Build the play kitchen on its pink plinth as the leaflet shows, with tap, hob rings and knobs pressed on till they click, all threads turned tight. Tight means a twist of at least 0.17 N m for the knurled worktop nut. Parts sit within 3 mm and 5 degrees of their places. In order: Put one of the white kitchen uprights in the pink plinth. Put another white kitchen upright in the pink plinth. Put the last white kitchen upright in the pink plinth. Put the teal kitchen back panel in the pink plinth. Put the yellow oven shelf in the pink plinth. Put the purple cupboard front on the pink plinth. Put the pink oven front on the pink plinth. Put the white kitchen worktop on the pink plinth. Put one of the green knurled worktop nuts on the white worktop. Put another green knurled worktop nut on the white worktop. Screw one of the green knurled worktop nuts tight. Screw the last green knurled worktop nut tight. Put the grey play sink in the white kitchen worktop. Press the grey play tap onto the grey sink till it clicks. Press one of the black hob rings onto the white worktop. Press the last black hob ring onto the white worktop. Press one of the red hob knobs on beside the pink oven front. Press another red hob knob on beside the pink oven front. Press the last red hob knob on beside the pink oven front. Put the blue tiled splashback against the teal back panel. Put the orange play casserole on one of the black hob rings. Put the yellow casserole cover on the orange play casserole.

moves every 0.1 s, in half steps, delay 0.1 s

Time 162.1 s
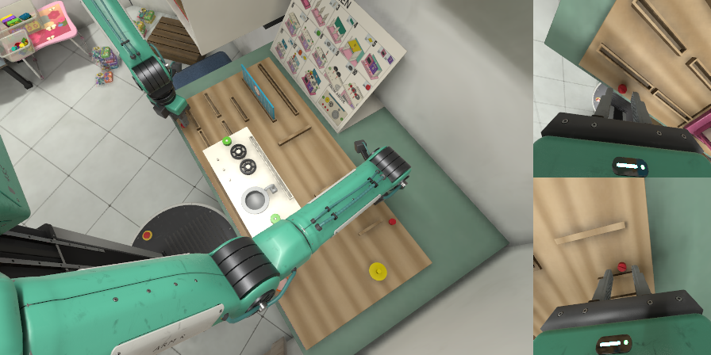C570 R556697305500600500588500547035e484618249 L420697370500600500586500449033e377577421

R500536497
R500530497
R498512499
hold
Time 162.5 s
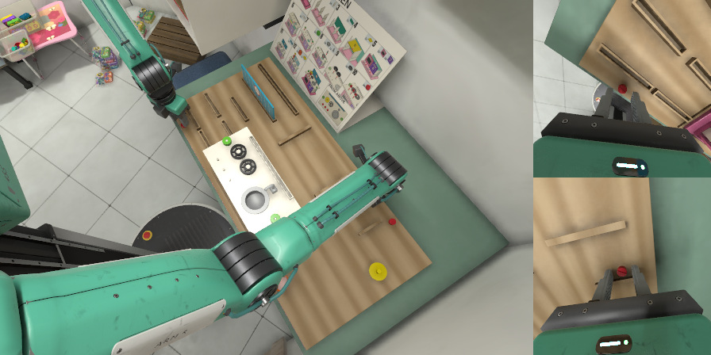C570 R556703304500600500588500547035e485617251 L420697370500600500586500449033e377577421

hold
hold
R498498499500500500465
hold
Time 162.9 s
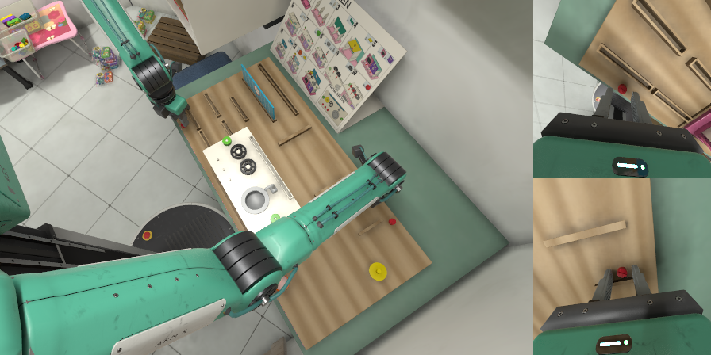C570 R556703304500600500588500547035e485617251 L420697370500600500586500449033e377577421

hold
hold
R500498497
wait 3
R498460499
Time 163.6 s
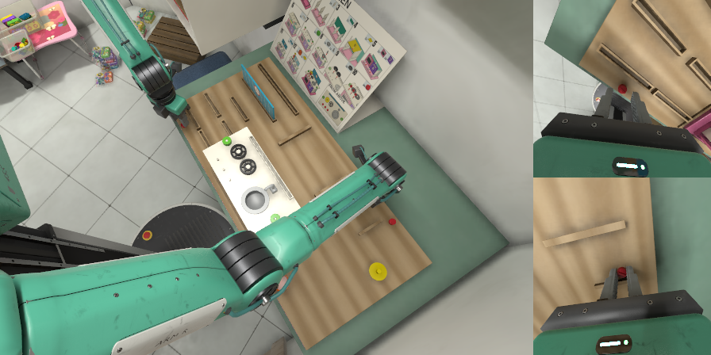C570 R556703304500600500588500547017e485617251 L420697370500600500586500449033e377577421

R497420498
R492394497
R483382500500498500500
R459386504500494500500e484514475
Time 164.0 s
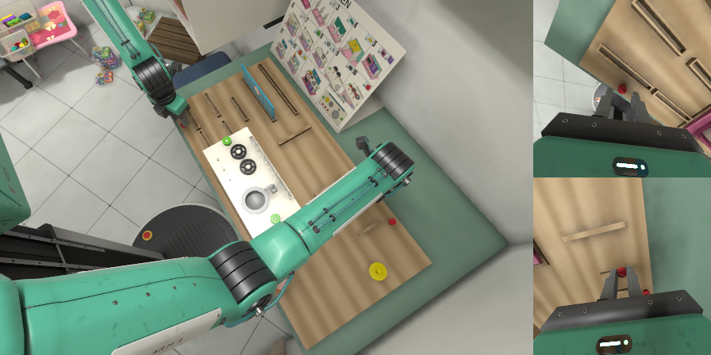C570 R555688305500600501588499547017e482619247 L420697370500600500586500449033e377577421

R432402507500488500500
R404432511499482502500
R385458516499478502500
R375480516499476502500
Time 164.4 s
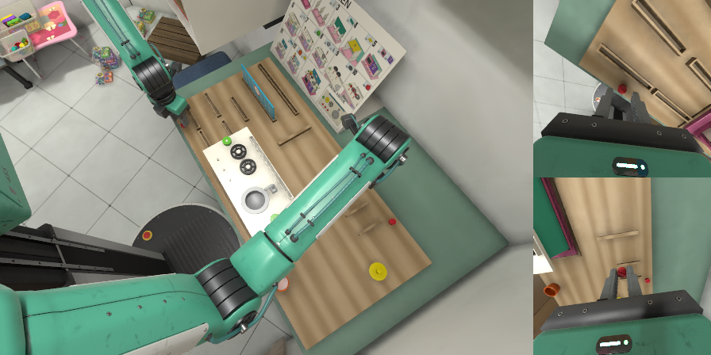C570 R542667307501600501584499555017e475624241 L420697370500600500586500449033e377577421

R372494517499476502500
R371500518500476503500e441518478
R371500518500476503500
R372500517500476500500
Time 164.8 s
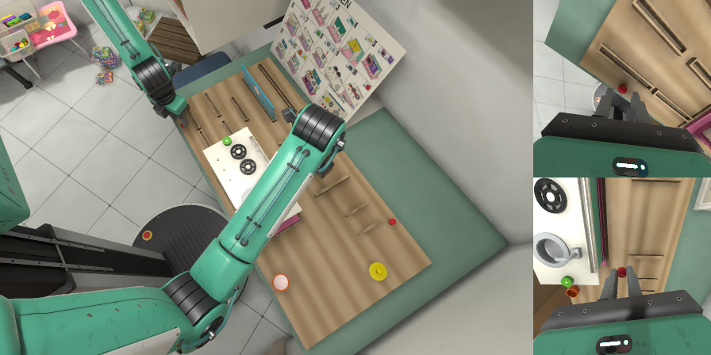C570 R514665311500600501573499569017e460629236 L420697370500600500586500449033e377577421

R372500517500478500500
R374500515499478502500
R375500516500476503500e453506490
R385500516502478501500e460504490
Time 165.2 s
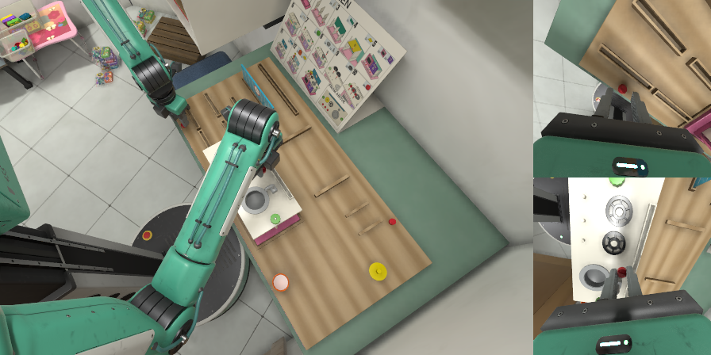C570 R486665315500600500559499581017e446632232 L420697370500600500586500449033e377577421

R403504512500482500500e464502495
R434516508499488502500
R468524503502494501500
R488518499502498501500
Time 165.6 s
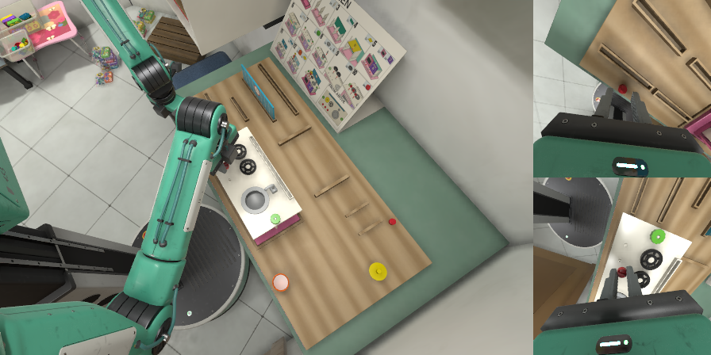C570 R465666318500600500548500588017e438632230 L420697370500600500586500449033e377577421

hold
R500500497
hold
L498502499
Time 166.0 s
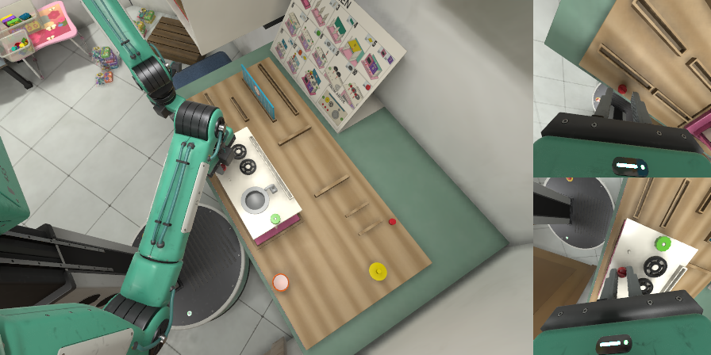C570 R463669318500600501547499588017e437632230 L420697370500600500586500449033e378577421

R498502499 L500518497
R498508499 L502532497
R500510497 L502526497
R501510498 L501512498
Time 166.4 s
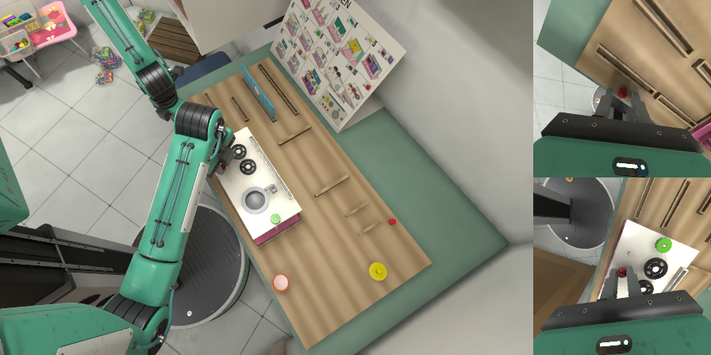C570 R463670319500600501547499588017e437632230 L421702370500600500586500449033e379580420

R500510497 L498504499
R500508497
R500504497
hold
